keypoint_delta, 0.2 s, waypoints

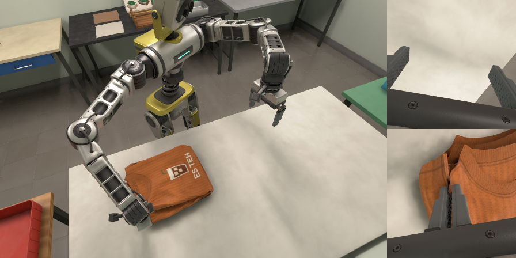R -227 825 254, -13 95 28, -40 -31 86, 4. L 236 561 524, 3 100 -1, -53 3 85, 110. Base. Camera 912, -3 78 63, 100 4 0

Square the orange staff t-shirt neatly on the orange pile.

R499492500499500503503502495 L500500500499500500500500500 B500500500
